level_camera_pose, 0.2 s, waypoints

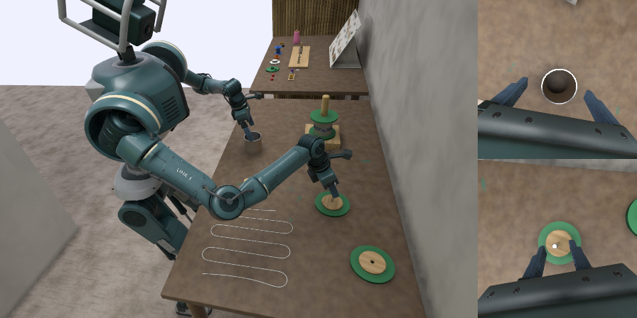R 245 684 674, 40 92 6, 15 0 -99, 45. L -8 661 1031, 30 95 -1, -6 1 -100, 110. Base. Camera 765, -6 62 78, 100 9 0
R561671419540592506515500401045 L498665508530595499494501400110 B500500500

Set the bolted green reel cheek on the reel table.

R564677419540592506515500401045
